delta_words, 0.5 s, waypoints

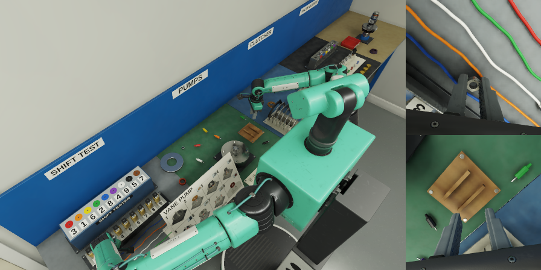R 272 1133 1087, 0 100 0, -17 0 99, 32. L -404 1249 318, -1 100 -1, -19 -1 -98, 16. Base. Camera 1273, -2 77 64, 100 2 0

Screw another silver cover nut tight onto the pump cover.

R right 1 L right 15 up 136 away 19 ccw 7 close 16 B500500500
